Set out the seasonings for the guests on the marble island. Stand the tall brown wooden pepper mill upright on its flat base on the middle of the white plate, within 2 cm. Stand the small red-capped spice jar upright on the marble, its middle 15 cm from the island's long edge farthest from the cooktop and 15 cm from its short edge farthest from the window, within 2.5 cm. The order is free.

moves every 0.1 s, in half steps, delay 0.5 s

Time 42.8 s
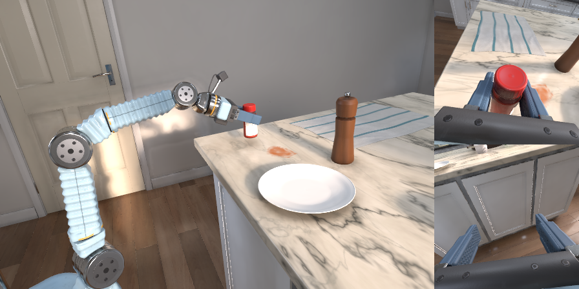C522 R409586274593535504506497400094e291587315 L522569460589542517519500402044e399562417

L499516498
L500510500
L498504501
hold
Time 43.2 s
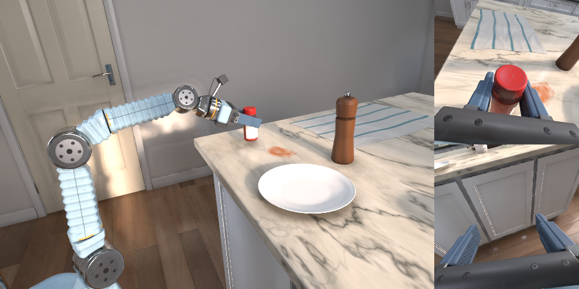C522 R409586274593535504506497400094e291587315 L522572460589542517519500402044e399562417

hold
L500502500
hold
L500502500500500500540
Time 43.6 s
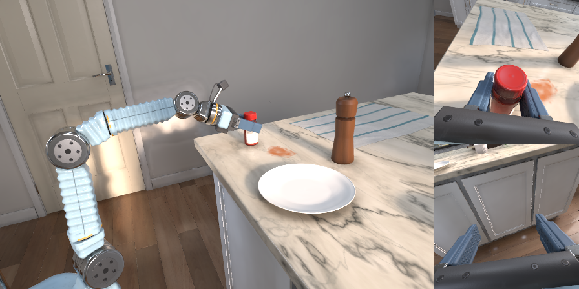C522 R409586274593535504506497400094e291587315 L522575459589541517519500402044e398562417

L500502500500500500540
L500498500500500500535
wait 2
L498498501
L488488499
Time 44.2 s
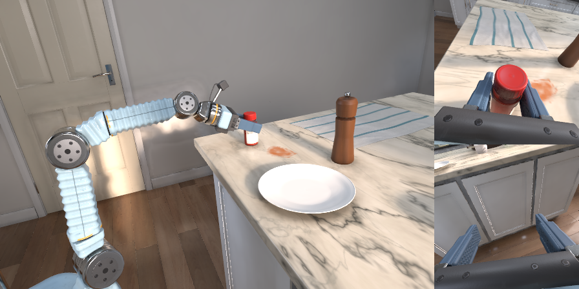C522 R409586274593535504506497400094e291587315 L522575460589541518519500402060e398562417

L470470495
L449448488501502497500
L430432482501504497500
L436420472503508492500
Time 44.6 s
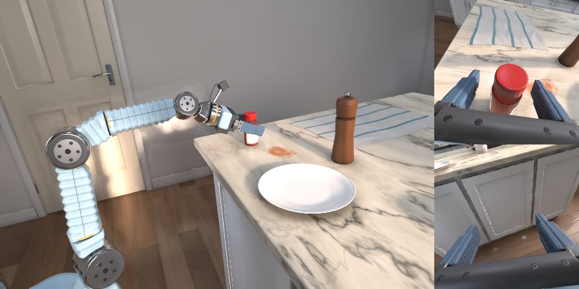C522 R409586274593535504506497400094e291587315 L522575460589542518519500402087e398562417

L459412460504516487500
L503420449505524484500
L547436442505532484500
L583460438503534487500
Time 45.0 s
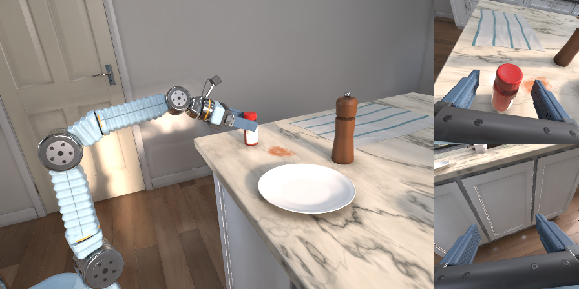C522 R409586274593535504506497400094e291587315 L516569458590541517519500402087e394561415

L599480438502532490500
L603492438501530493500
L603502438501528497500
L601512439498526501500
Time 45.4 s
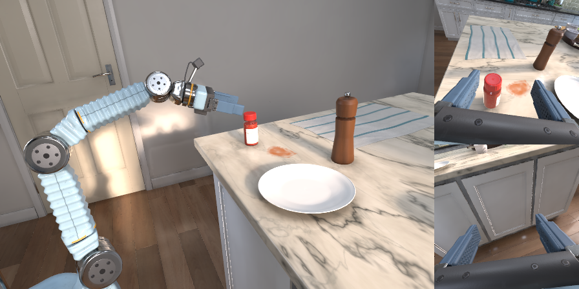C522 R409586274594535504506497400094e291587315 L512552448595531505504502400087e388562416

L600522440497520504500
L590528447497516504500
L576528455496510502500
L558526464
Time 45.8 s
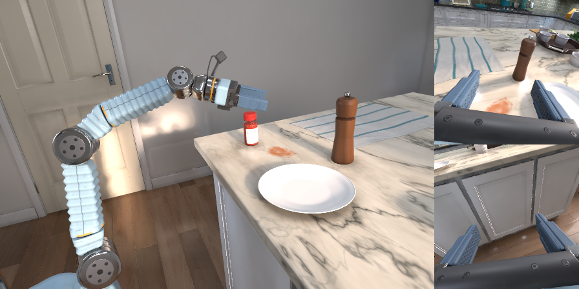C522 R409586274593535504506497400094e291587315 L531550437595528485484504401087e404564426

L539520476498502501500
L521512485
L508504494
hold
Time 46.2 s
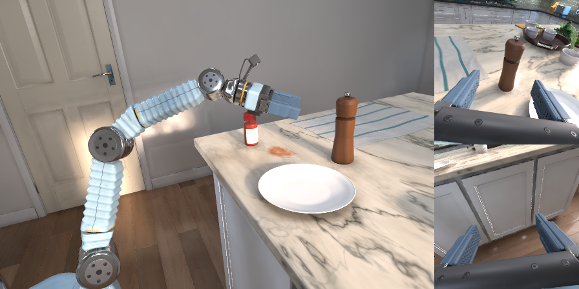C522 R409586274593535504506497400094e291587315 L549555426592530474472501404087e422569432

L498496501
hold
hold
hold
